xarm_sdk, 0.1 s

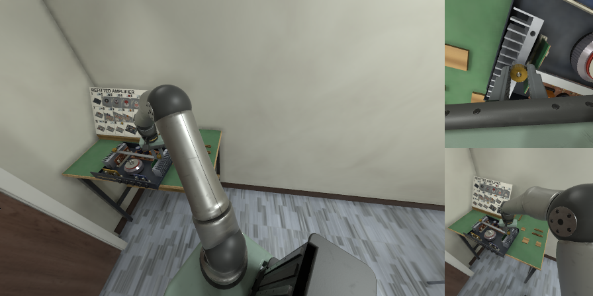R 578 -141 100, 0 0 -100, 62 78 0, 24. Camera -18 85 687, 43 -57 -70, -80 -60 0
arm.set_servo_cartesian([578.3, -140.8, 99.6, 180.0, -0.1, 141.7])
arm.set_gripper_position(182)

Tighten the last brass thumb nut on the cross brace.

arm.set_servo_cartesian([578.2, -140.9, 99.6, 180.0, -0.1, 133.7])
arm.set_gripper_position(0)
